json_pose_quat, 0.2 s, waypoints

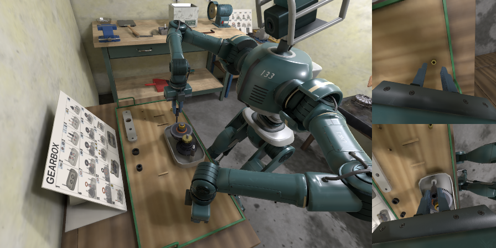R 391 -111 153, 0 0 -100, -100 1 0, 17. L 465 309 74, 0 0 -100, 45 89 0, 34. Base. Camera 622 505 676, -31 -67 -68, -93 36 7
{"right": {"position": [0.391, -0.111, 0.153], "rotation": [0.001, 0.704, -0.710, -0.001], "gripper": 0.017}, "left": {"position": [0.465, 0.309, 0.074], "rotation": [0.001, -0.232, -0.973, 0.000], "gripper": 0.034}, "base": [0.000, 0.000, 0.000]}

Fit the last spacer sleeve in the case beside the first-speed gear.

{"right": {"position": [0.391, -0.111, 0.129], "gripper": 0.000}}
